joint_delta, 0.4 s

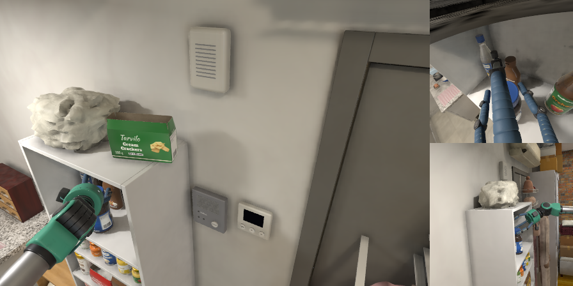R joints -12 -34 11 107 52 42 -86, 498 258 177, 65 68 -34, 74 -48 47, 87. Torso joints 65. Camera 52 -485 765, 76 44 -48, 50 -87 0

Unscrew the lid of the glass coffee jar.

R470495493510439452568500
